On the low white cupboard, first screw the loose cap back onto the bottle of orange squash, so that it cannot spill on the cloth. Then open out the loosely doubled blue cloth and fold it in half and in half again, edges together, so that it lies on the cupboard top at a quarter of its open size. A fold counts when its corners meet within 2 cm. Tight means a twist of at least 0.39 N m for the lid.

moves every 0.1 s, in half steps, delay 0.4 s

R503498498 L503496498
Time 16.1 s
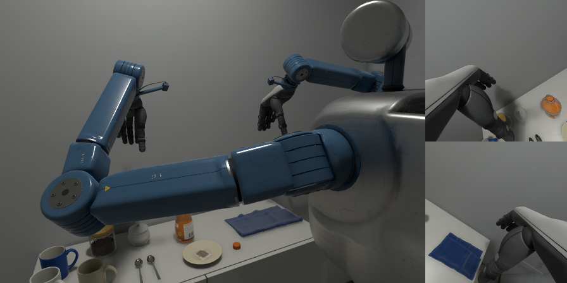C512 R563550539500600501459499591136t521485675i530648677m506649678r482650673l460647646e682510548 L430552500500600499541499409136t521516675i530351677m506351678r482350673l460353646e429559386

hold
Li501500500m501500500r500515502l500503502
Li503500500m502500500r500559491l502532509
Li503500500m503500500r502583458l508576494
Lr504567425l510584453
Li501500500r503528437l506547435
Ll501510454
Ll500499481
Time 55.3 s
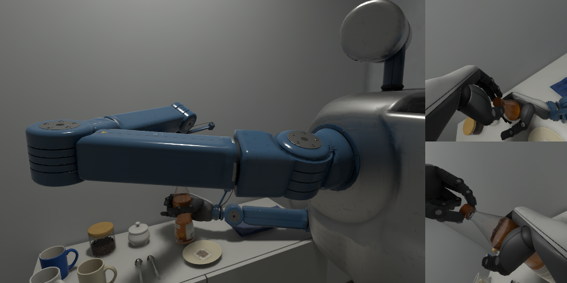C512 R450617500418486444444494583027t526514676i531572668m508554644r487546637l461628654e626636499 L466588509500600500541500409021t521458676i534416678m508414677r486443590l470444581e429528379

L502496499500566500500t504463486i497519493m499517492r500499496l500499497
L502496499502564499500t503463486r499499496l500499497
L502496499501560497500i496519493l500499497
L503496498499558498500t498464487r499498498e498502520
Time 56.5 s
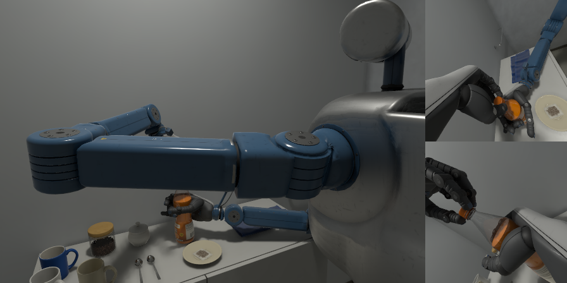C512 R450617501417486446446494584028t525514676i531572668m508554644r487546637l461628654e626637496 L466588509500600500428500430018t533456676i534414679m507419676r486439580l469441573e428532382

L503496498498522501500t482466486m501510495
R503496498500500500500 L503498498500496500500
Lt479467486
hold
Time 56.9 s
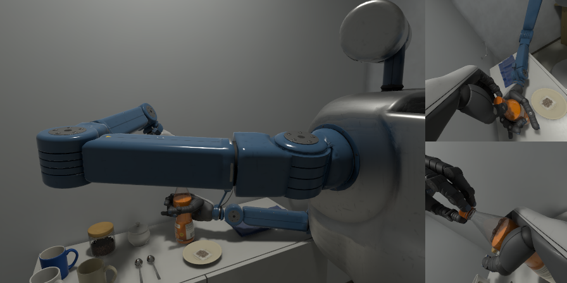C512 R450617501417487446446494584028t525514676i531572668m508554644r487546637l461628654e626638496 L466588509500600500415500448017t534455676i533414679m507419676r486439579l469441573e428532388

Lt480466486i497523491
hold
Rt497495500i501512505m499508509r499508509l500509497
Rt495485501i500506500l500512495
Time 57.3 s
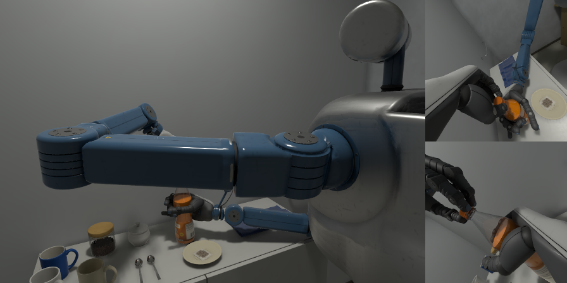C512 R450617501416487447447494585028t525514676i531572668m508554644r487546637l461628654e626639494 L466588509500600501416501445018t531455676i533414679m507418676r486439579l469441573e428533387

Rt494484500i499509502m500509508r499508509l500511495
Rt495484499i499513504m501509508r499509508l500507497 Lt489466486i496517493m501518492
Rt497483497i498513504m500510508r499509508l500502499 Lt498467487i497512495m500521491
Rt498484496i498513503m500510507r499510508 Lt505468489
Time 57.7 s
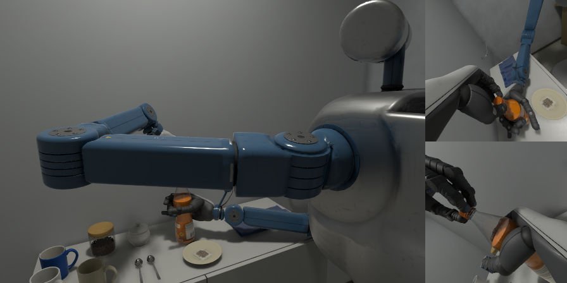C512 R451617502416487447447494585047t521503677i531581670m507561653r486554646l461638650e626639494 L466588509500600500416500446019t517456675i534419677m508412678r486439579l469441573e428532387

Rt499487497i499513503m499511507r501510507l500501500
Rt500495499i501513502m499511507r501511507l500501500 Lt510468489m498522491
Ri505513502m499511506r501511506l500501500 Lt511467489
Rt500499499i506513501m500512505r500511506 Lt512467489
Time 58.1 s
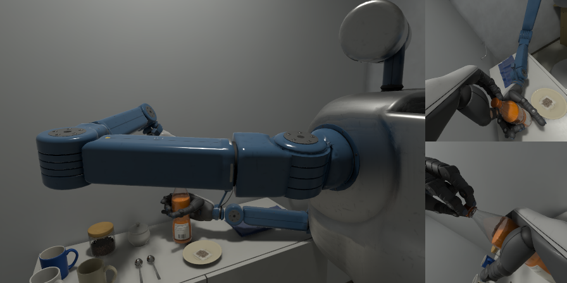C512 R451617501417487446446494584083t517482673i529599675m507574662r485565656l461642649e627637497 L466588509500600501416501446016t506455674i533424676m510411678r486439579l469441573e428533387

Ri507513500m500512505r499512505 Lt512474492i498505498m499519492r499500499l500499499
Rt500499500i502514500m500512505r499512505 Lt512478494i498504498m499517493
Rt500506502i498514499m500513504r499512504 Lt512477494
Rt500508503i495506500m500513504r499513504
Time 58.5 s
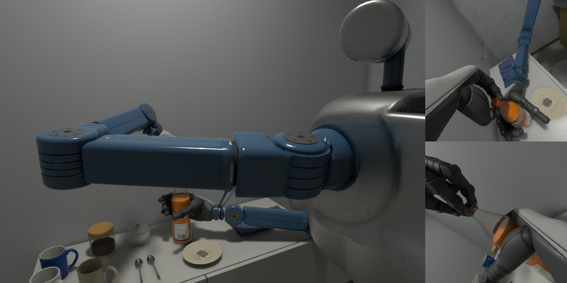C512 R450617501417487446446494584104t517478672i535617678m506589670r486580665l461642649e626638496 L466588509500600501415501447017t508455674i533424676m510411678r486439579l469441572e428533387

Rt500509503i495500501m500513503r499513503
R504496500t498505501m500513502r500513503
Rt499506501i498500501m500514502r500513502 Lt508476493i498509497
Rt500503501m500514502r500513502
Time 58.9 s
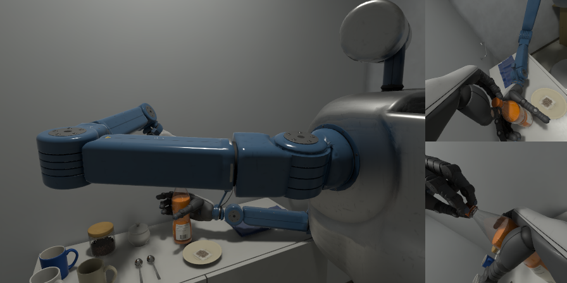C512 R450617501417487446446494584114t517482674i534631677m506604676r484595670l461641649e626638496 L466588509500600501415500447019t514456675i534420677m509411678r485439579l468440572e428532387

R503496498t501501501i499502501m500514501r499514501
Rm500514500r499514500 Lt509472491i497512496m499518493
Ri500504500m500515499r499517500 Lt509470490i497513495m499519492
Rt501502500i500505499m500512498r499517499 Lt504485496i498506498m499509497
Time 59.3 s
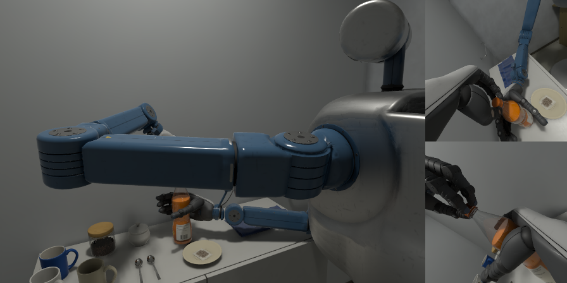C512 R451617501417487446446494584115t516490676i530630679m506623679r484613674l461641649e626638496 L466588509500600500415500447020t516456675i534420677m509411678r485439579l468440572e428532388

Ri500505500m500507499r499515498 Lt499500500i500499500m500499500
R503498498i500503500r500510499 Lt499500500
Rt500499500i500503500 Lt499501500i500499500m501499500
Ri500505499r500502500 Lm500499500
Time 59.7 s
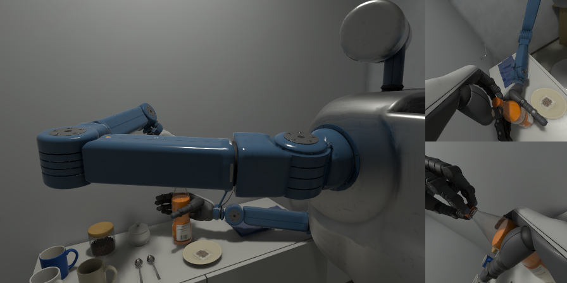C512 R451617501417487446446494584127t517490676i530634679m506641678r483634674l461641649e626638496 L466588509500600500415500447020t517457676i534420677m509412678r485439579l468440572e428532388

Ri500505499 Lt500501500i500498500m500499500
Ri500504499 Lt501505500i500493500m500495500r500501501l500501501
Ri500502500 Lt503509500i501484500m500491500r500502506l501502505
Lt505513500i499483500m500490499r501505507l502504506
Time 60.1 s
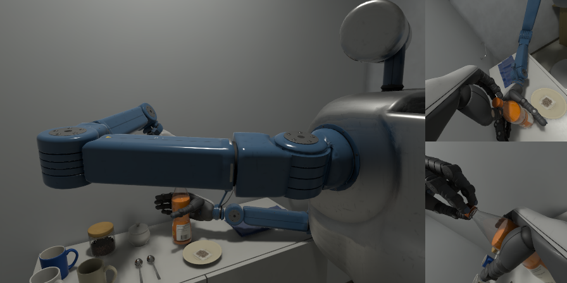C512 R451617501417487446446494584131t517490676i530640679m506644678r482644673l461641649e627638496 L466588509500600500415500447024t516459676i534418678m509410678r485439579l468440572e428532388

Lt505515500i499486500m500490499r500502508l501501506
Lt504514500i499490501m500492500l500501502
Lt502510500r500500503l500500502
Lt500499500r500500503l501500502
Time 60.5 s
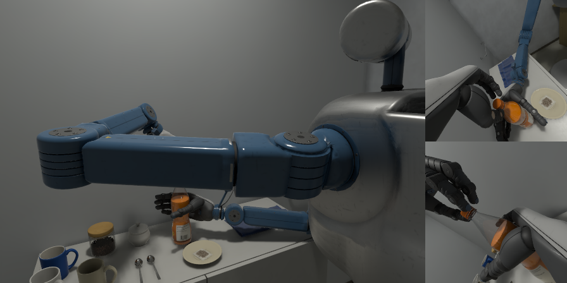C512 R451617501417487446446494584133t517490676i530644678m506644678r482644673l461641649e627638496 L466588509500600500415500447046t519469676i535403678m509401678r486442584l469443576e428532388

Lt498493500r500500503l501499504
R515496505 Lt498492500r500500503l501500502
R532494518 Lr500500503l500500502
R556490534502502499500 Ll500501502
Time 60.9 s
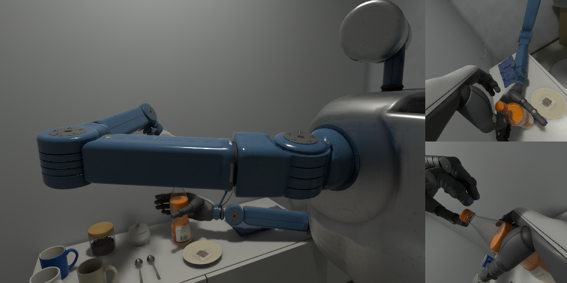C512 R451617501417487446446494584133t517490676i530644678m506644678r482644673l461641649e627638496 L466588509500600500415500447066t523481676i534393678m509393678r486443590l469443581e428532388

R576486545501502497500 L504496500
R590478551505500490500 Ll501501501
R592470551509498480500
R590462551512496474500 L503484498t500499501
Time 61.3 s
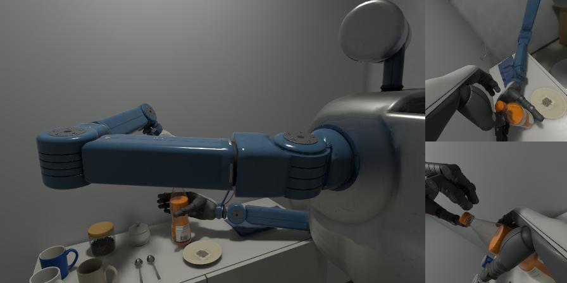C512 R456616505417487446447494584133t517490676i530644678m506644678r482644673l461641649e632638498 L466588509500600500415500447061t521475676i534393678m509393678r486443594l469444583e428532388

R586462548513494471500 L503462498
R574464544510494475500 L503446498500494500500t500498500
R559472532509496480500e549446569 L504446500500486500500
R536482518506496487500 L503454498500474500500
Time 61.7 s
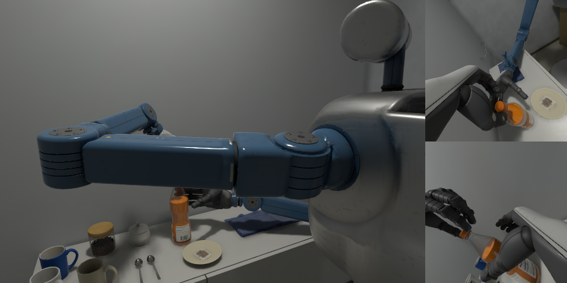C512 R474613516416501446446497584133t517490676i530644678m506644678r482644673l461641649e648638503 L466588509500600500415500447061t521475677i534393678m509393678r486443594l470445584e428532387

L501462497500468500500t500501500
L502470496500464500500t500501500e502488476
R501500497 L503472498502462499500e502490476
L503474498501466502500e501492483
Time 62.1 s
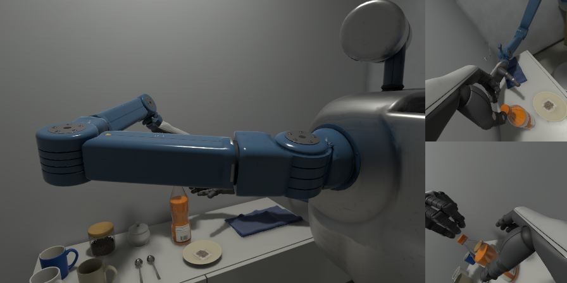C512 R486608524418517446445500583133t517490676i530644678m506644678r482644673l461641649e659630515 L466578509500600500421500439059t521473677i534393678m509393678r486443594l470445584e429530386

L503478498501474502500e501494490
L506486499500484500500
L504492500500492500500
hold
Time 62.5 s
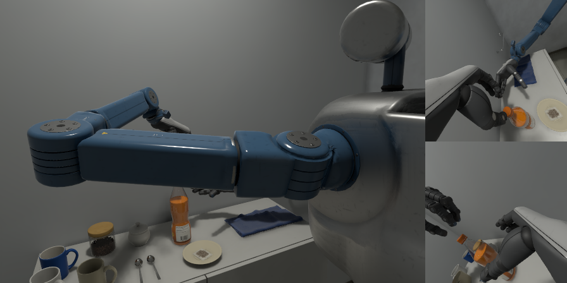C512 R486608524419517445444500583133t517490676i530644678m506644678r482644673l461641649e660629516 L466572509500600500441500419060t521474677i534393678m509393678r486443594l470445584e429528380

hold
R503496498
Lt500502500i500497500m500502499
Lt500511502i497486502m499516492
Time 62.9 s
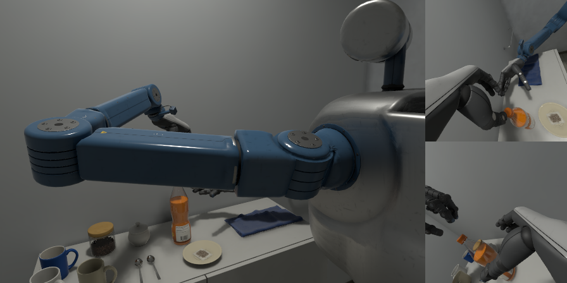C512 R486608524419517445444500583133t517490676i530644678m506644678r482644673l461641649e660629516 L466571509500600500446500416060t521474677i534393678m509393678r486443594l470445584e429527379

L503498498t500526502i494474502m498536468
Lt501530500i491468498m499540442
Lt501528496i492477496m501525446
Li494487496m501507471
Lm501502490
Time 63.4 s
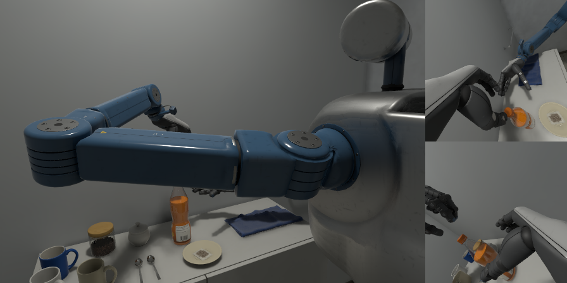C512 R486608524419517445444500583133t517490676i530644678m506644678r482644673l461641649e660629516 L466571509500600500446500416067t521482678i532382680m508405671r486443594l470445584e429527379

Lm500499493
hold
Lt499500500m500499497
Rt500499500i499500500m500494500
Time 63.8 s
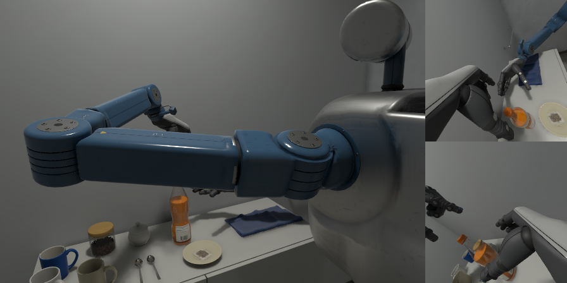C512 R486608524419517445444500583133t517490676i530644678m506644678r482644673l461641649e660629516 L466571509500600500446500416097t522515675i522353677m508439611r486443594l470445584e429527379

Rt502498500i497502499m500471493r500479500l500496502
Rt503496499i494503498m501436470r501441486l503461506
Rt504496499i494504498m502431439r503419445l509422483
Ri495503499m502458443r503444431l509425442
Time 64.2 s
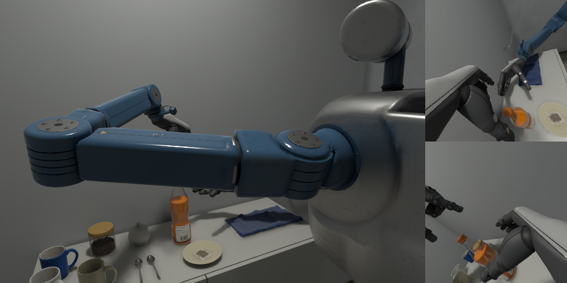C512 R486608524419517445444500583132t517489676i529644678m506642678r482644673l461641649e660629516 L466571509500600500446500416100t521516675i521352676m508438605r486443594l470445584e429527379

Rm501486469r502479444l503462436
Ri499500500m501497490r501498476l501495464
Rt500499500m501499493l501502490
Rr500500497l501500497
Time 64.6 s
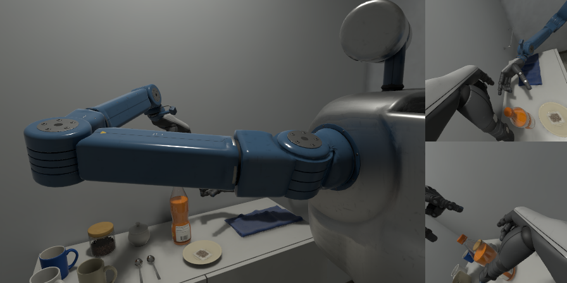C512 R486608524419517445444500583101t521486675i523648676m507568629r484564634l468573642e660629516 L466571509500600500446500416100t521516675i521352676m509438605r486443594l470445584e429527379

Rt500506502i500493502l500501495 Lt500493502i500508502
R515496502502502496500t500510502i500489502r500500499 L511496503500490500500t500489502i500511502
R530494507505504492500t500511501i500488501 L519496507500476500500t500487501i500513501
R548490513508504486500t500510500i500490500 L530496515502462499500t500488500i500511500
